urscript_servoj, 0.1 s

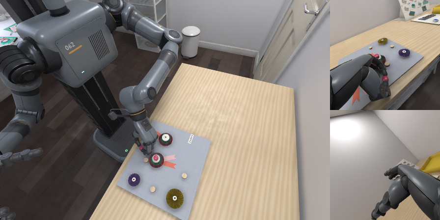R joints -29 15 48 131 -81 37 -156, 399 -416 286, 81 59 -3, 57 -77 27, 96, tips 17 -13 122, 29 106 124, 6 107 125, -18 107 121. L joints 65 25 -67 96 -139 66 -95, 474 -174 10, -11 -36 -93, -99 13 7, 5, tips 17 -29 108, 25 -58 110, 6 -44 75, -13 -40 66. Torso joints 582. Camera 706 -311 602, -35 48 -81, 85 53 -5
servoj([-0.5005, 0.2601, 0.8428, 2.2908, -1.4218, 0.6382, -2.7161]) # right
rq_move(0) # right
set_thumb([0.017, -0.013, 0.122]) # right
set_index([0.029, 0.106, 0.124]) # right
set_middle([0.006, 0.107, 0.125]) # right
set_ring([-0.018, 0.107, 0.121]) # right
servoj([1.1272, 0.4371, -1.1630, 1.6767, -2.4272, 1.1603, -1.6576]) # left
rq_move(241) # left
set_thumb([0.017, -0.029, 0.108]) # left
set_index([0.025, -0.058, 0.110]) # left
set_middle([0.006, -0.044, 0.075]) # left
set_ring([-0.013, -0.040, 0.066]) # left
set_torso([0.582])

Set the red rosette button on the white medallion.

servoj([1.1350, 0.4397, -1.1571, 1.6817, -2.4179, 1.1689, -1.6587]) # left
rq_move(255) # left
set_thumb([0.018, -0.035, 0.105]) # left
set_index([0.024, -0.051, 0.105]) # left
set_middle([0.006, -0.044, 0.072]) # left
set_ring([-0.013, -0.040, 0.064]) # left
